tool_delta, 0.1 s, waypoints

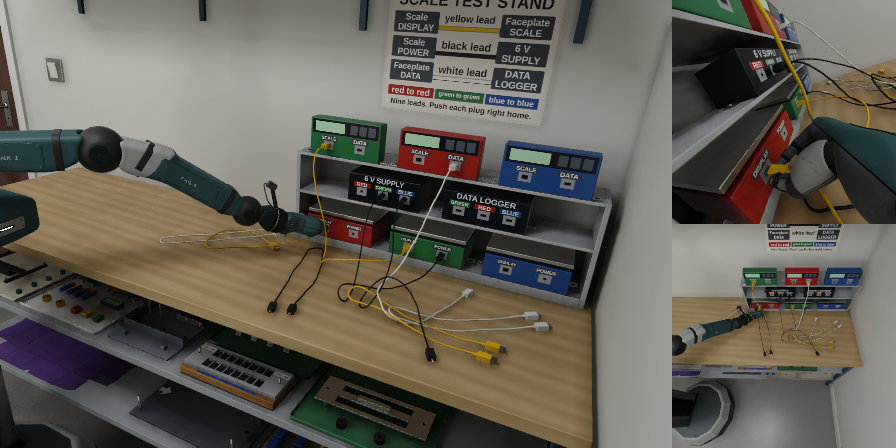R -14 525 1270, 39 46 80, 89 3 -46, 3, tips 13 33 124, 16 57 126, 7 45 63. Base. Camera 584, 2 37 93, 100 -5 0

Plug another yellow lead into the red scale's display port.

R504500508500501500497t505528489i506471486m500500501
